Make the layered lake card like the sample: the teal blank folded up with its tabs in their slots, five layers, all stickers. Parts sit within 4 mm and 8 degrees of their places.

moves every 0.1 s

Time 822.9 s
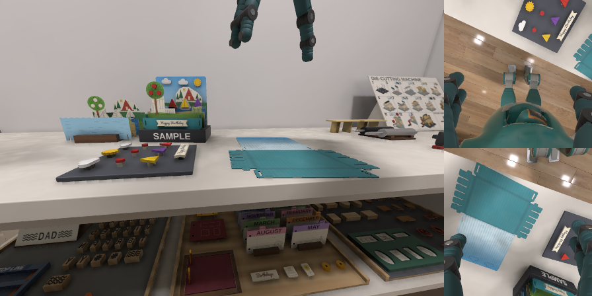C514 R517474319499600500412500452126t500425646i512574647m488574647e590433318 L453450287500600500587500549126t500575645i512426647m488426647e394414244 E471515

hold
R500498500 L500498500
R500492500e499499503 L500492500e499502507
R500485500501500500500e498495505 L500485499501500500500e499500510
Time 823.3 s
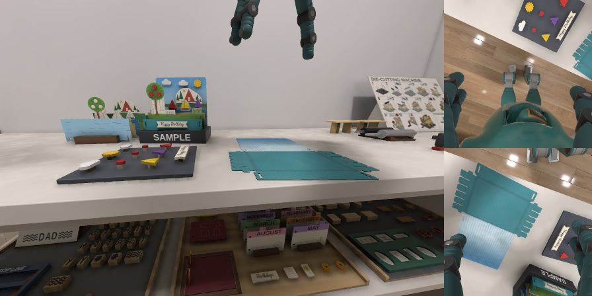C514 R517473319499600501413499452126t500425646i512574647m488574647e590434319 L453449286500600500587500549126t500575645i512426647m488426647e394416245 E471515

R500479500e498490504 L500479499e500494509
R501474499e497487503 L500475499500500501500e503489507
R501476499500500500500e498485502 L501476499e504486504
R500479500e499484500 L501479500501500500500e502485502
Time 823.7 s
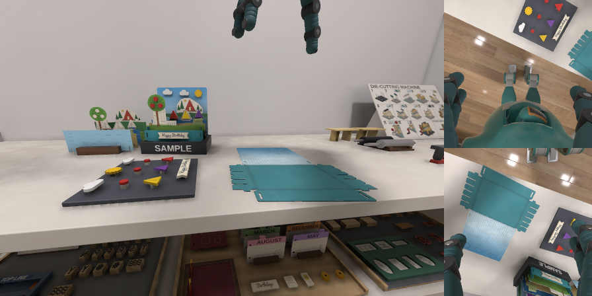C514 R517471318499600501412500452126t500425646i512574647m488574647e589437319 L454448285499600501587500549126t500575645i512426647m488426647e395420247 E471515

R500480500501500500500e499483500 L500480500e502484500
R500479499e500482499 L500479499e503483499
R500480499e500482498 L500480499e503483499
R500480500e500482498 L500480499500500501500e503482498
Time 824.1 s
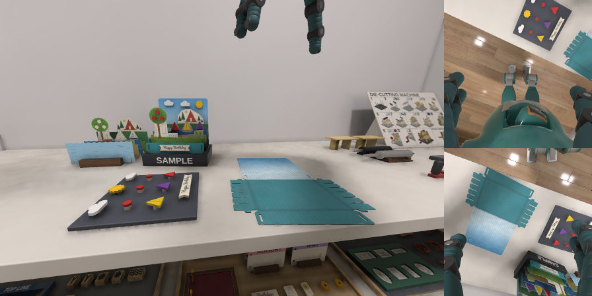C514 R518472317499600502413500452126t500425646i512574647m488574647e590440318 L454449283499600502587500549126t500575645i512426647m488426647e397423245 E471515

R500478500e501481497 L501478499e504480496
R500479500e501482496 L501479500e504481496
R500482499e500484497 L500482500e503484495
R500484500e501485496 L500484500e503484494
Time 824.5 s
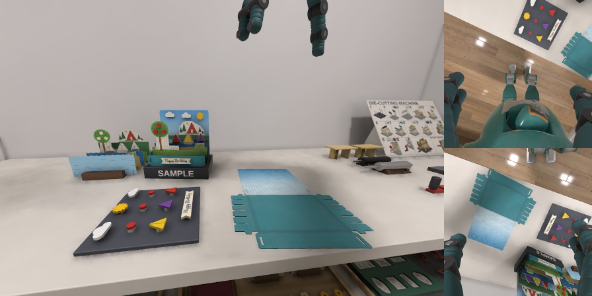C514 R519473315499600502412500452126t500425646i512574647m488574647e590442315 L455450282499600502587500549126t500575645i512426647m488426647e400425242 E471515

R500486500e501486497 L500486500e503486495
R500486501e499488496 L500486501e505487494
R499489502e499488495 L499488502500500499500e505487491
R499497502499500500500e498496498 L498497504499500499500e503495494
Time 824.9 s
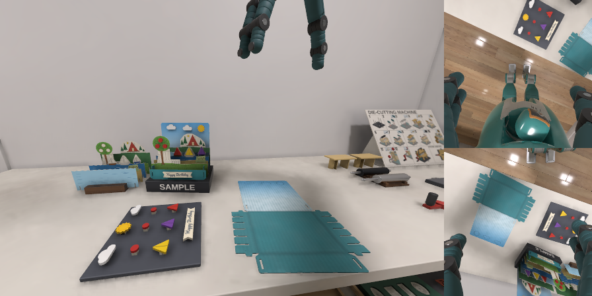C514 R519480315499600502412500452126t500425646i512574647m488574647e590448312 L456456281499600502588500548126t500575645i512426647m488426647e402431238 E471515

R499504502498500499500e497505502 L497505504498500499500e501504501
Re497506503 Le499506504
hold
hold
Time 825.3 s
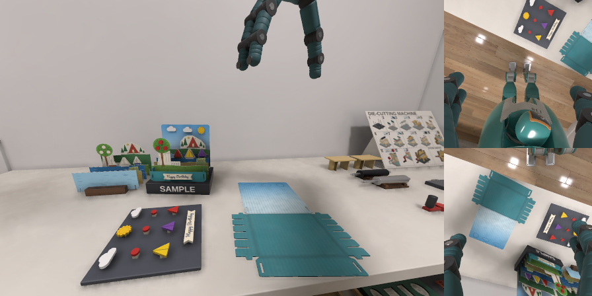C514 R519482315500600500412500452126t500425646i512574647m488574647e589450313 L455459283500600500588500548126t500575645i512426647m488426647e402433239 E471515

hold
hold
L501500500500500499500
L504501499499500497500
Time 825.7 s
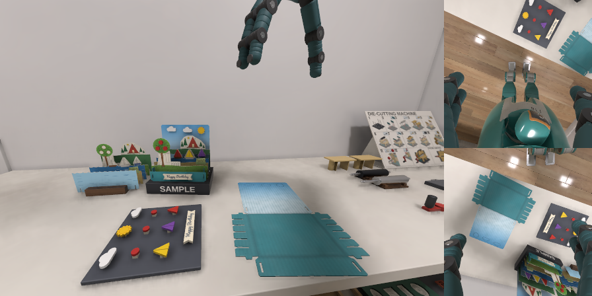C514 R519482315500600500412500452126t500425646i512574647m488574647e589450313 L456458282501600500588499548126t500575645i512426647m488426647e402433239 E471515

L507501497499500495500
L509502496499501492500e496500496
L512502495498501489500e494502495
L515502494497501487500e493505496
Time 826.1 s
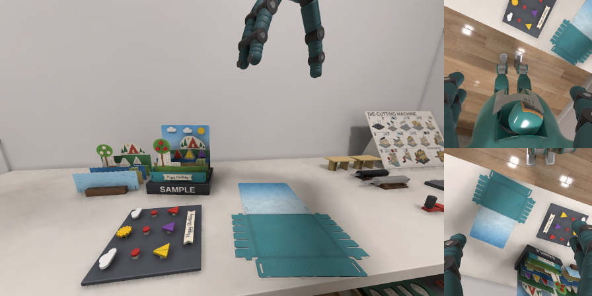C514 R519482315499600500412500452126t500425646i512574647m488574647e589450313 L461460281515599497587489548126t500575645i512426647m488426647e401434237 E471515

L517502493496500485500e492506496
L520499492495500482500e490507494
L522496490495499480500e489508493
L523493490494498478500e488510493
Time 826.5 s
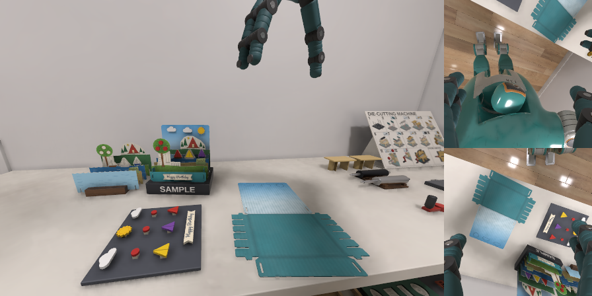C514 R519482315499600500412500452126t500425646i512574647m488574647e589450313 L470459277541591490581469550126t500575645i512426647m488426647e397437235 E471515

L524489489493497475500e488511493
L523484490491495474500e487511491
L522477492490494472500e487511489
L520472495489492470500e486513488
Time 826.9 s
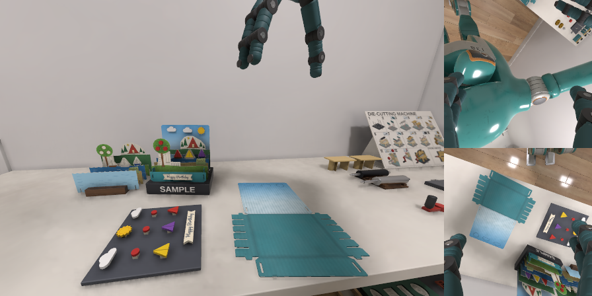C514 R519482315499600500412500452126t500425646i512574647m488574647e589450313 L481450273574565484559448562126t500575645i512426647m488426647e391442231 E471515

L516467498488490469500e485513486
L510463503485488469500e485514486
L504459509483485468500e486514485
L496458516482483468500e486514483
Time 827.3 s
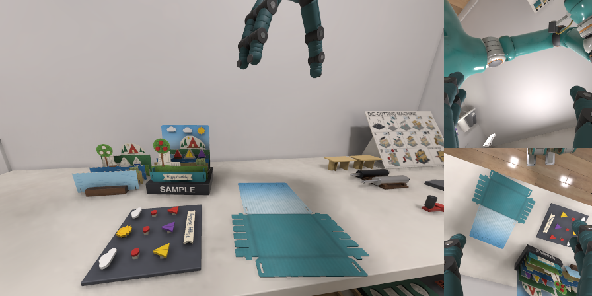C514 R519482315499600500412500452126t500425646i512574647m488574647e589450313 L485432276598520493517446582126t500575645i512426647m488426647e385447225 E471515

L487460523480481468500e486514482
L477465531477480469500e486515482
L467472538474478470500e487514480
L458481543472477471500e488513479
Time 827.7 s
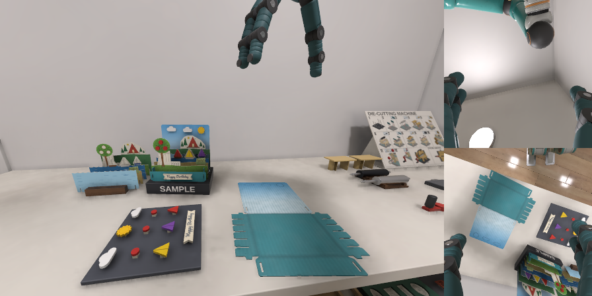C514 R519481315499600500412500452126t500425646i512574647m488574647e589450313 L473417291594478525471482594126t500575645i512426647m488426647e379453217 E471515

L452493545470476472500e489513478
L446509547468475474500e490513478
L443522544466475476500e492510478
L444536540465476479500e493508481
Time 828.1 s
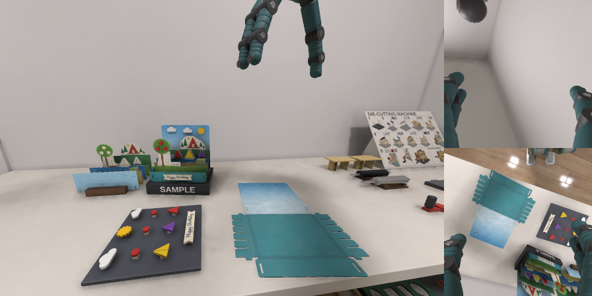C514 R519482315499600500412500452126t500425646i512574647m488574647e589450313 L448423312566471570443541571126t500575645i512426647m488426647e375458207 E471515

L448545533464477482500
R500500500 L454552526464479484500
L461551517466481487500e498501491
L469552510467483491500e500500497
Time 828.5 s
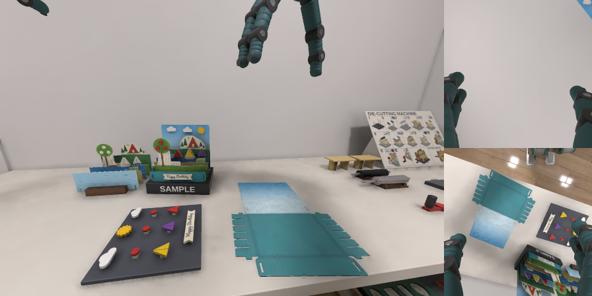C514 R519481315499600500412500452126t500425646i512574647m488574647e589450313 L428446322537504593442579520126t500575645i512426647m488426647e373459202 E471515

L477548503468486494500e501496501
L484542498469488496500e502493505
L490535494471490498500e504492511
L496527491473492500500e505490513
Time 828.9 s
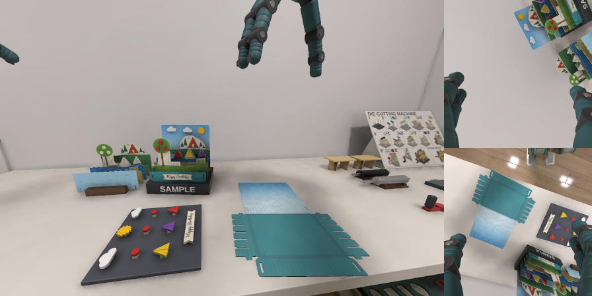C514 R519481315499600500412500452126t500425646i512574647m488574647e589450313 L422464320523543587447581474126t500575645i512426647m488426647e374457203 E471515

L498523487475493502500e506488514
L499518484476494503500e506488514
L498515481477496504500e507488513
L497512478477497505500e506489511
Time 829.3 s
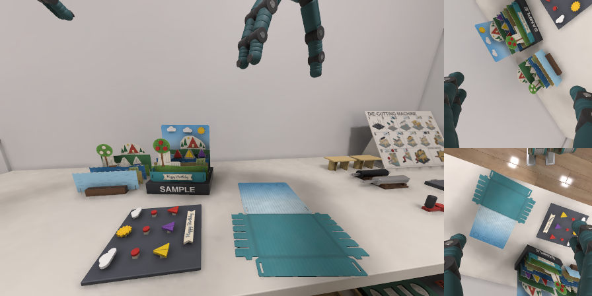C514 R519481315499600500412500452126t500425646i512574647m488574647e589450313 L421473312514572568447563444126t500575645i512426647m488426647e376453209 E471515

L495509475478498506500e506489510
L493510473479498505500e505492508
L490506472481498505500e504492504
L489506472481499505500e503494503
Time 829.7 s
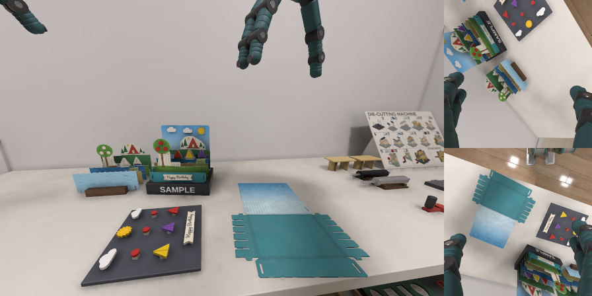C514 R519482315499600500412500452126t500425646i512574647m488574647e589450313 L418477300506590543445539426126t500575645i512426647m488426647e378449212 E471515

L488506472482500504500e502496503
L488503473483500503500e501496501
L487502474485500503500e501497500
L488500475486501503500e501498501
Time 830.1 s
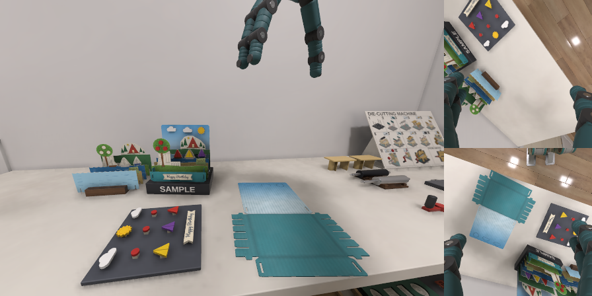C514 R519481315499600500412500452126t500425646i512574647m488574647e589450313 L412478287502598520443517420126t500575645i512426647m488426647e379447212 E471515

L490499477488501502500
L491501481489501501500
L492498484491501501500
L494498487493501501500
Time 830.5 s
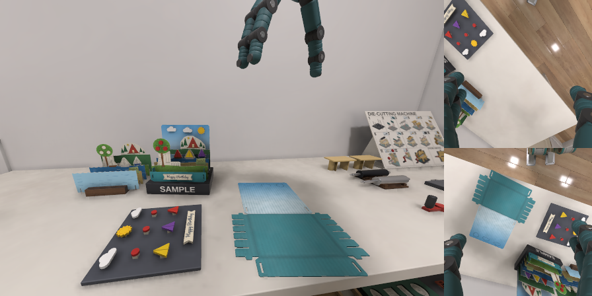C514 R519481315499600500412500452126t500425646i512574647m488574647e589450313 L408478279500600505441504419126t500575645i512426647m488426647e379446211 E471515

L496499490494501500500
L497499493496500500500
hold
hold
hold
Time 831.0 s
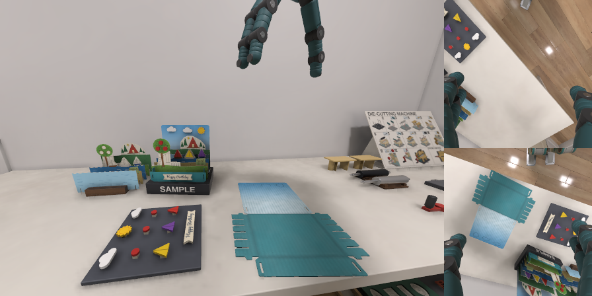C514 R519481315499600500412500452126t500425646i512574647m488574647e589450313 L407477276500600500441500419126t500575645i512426647m488426647e379446211 E471515

E510511
E530534
E550555
E555561
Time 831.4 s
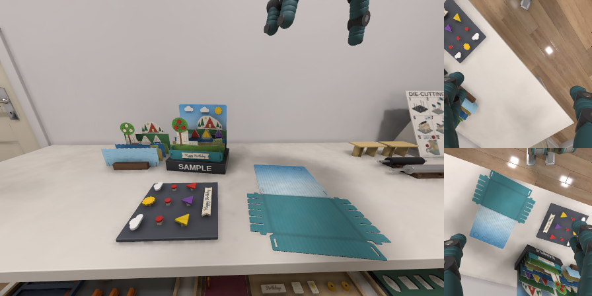C523 R530478312500600500407500464126t500425646i512574647m488574647e600447300 L414474288500600500431500428126t500575645i512426647m488426647e377443227 E479523

E541545
hold
hold
hold
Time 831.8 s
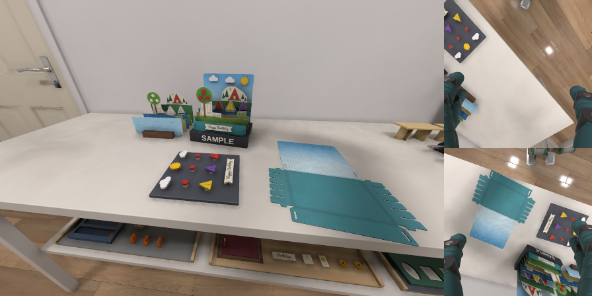C530 R539476308500600500403500474126t500425646i512574647m488574647e607444289 L421472297500600500423500436126t500575645i512426647m488426647e378440240 E485530

hold
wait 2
R486512501500502500500t500503500i500497500m500497500e493498505 L500512499e498500497
R472524503500504500500t500512500i500489500m500489500e483501513 L500526499e495503494
R463531505500505500500i500488500m500488500e475508520 L499535500e494509496
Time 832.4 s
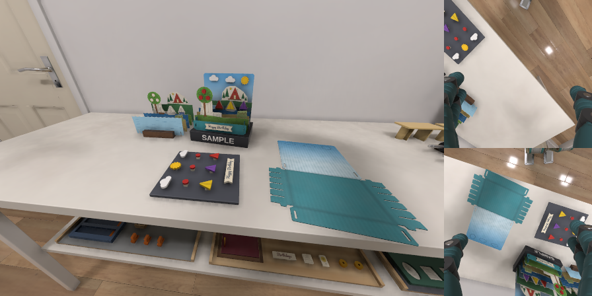C530 R533481309500600500403500477122t500430646i512569647m488569647e603444292 L421477297500600500423500436126t500575645i512426647m488426647e377441239 E485530

R460533505500506500500t500510499i500489499m500489499 L499537500
R460535505500506500500t500507499i500490499m500490499 L500535500499500500500
R460534505501506501500t500506500i500489500m500489500 L500528500
R460534505501506501500t500506500i500488500m500488500 L501517499
